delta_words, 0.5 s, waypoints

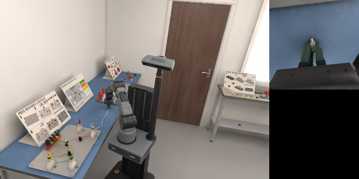R -202 972 1671, 5 100 2, 99 -4 -12, 10. Base. Camera 987, 3 41 91, 100 -7 0

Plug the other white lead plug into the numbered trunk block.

R left 2 up 44 near 5 tipaway 1 ccw 2 close 10 B500500500
